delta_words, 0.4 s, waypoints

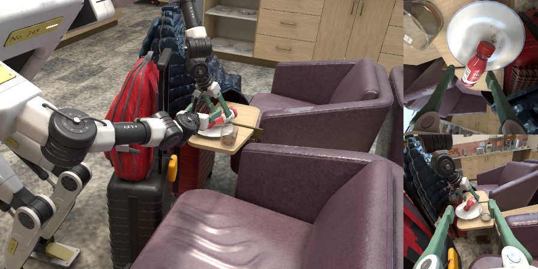R 49 593 1215, 31 18 94, 95 -5 -30, 86. L 124 716 1472, 44 86 26, -69 14 71, 80. Camera 1361, 3 49 87, 100 -6 0

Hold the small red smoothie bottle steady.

R down 1 L right 9 down 32 away 16 tipaway 12 cw 8 tipleft 2
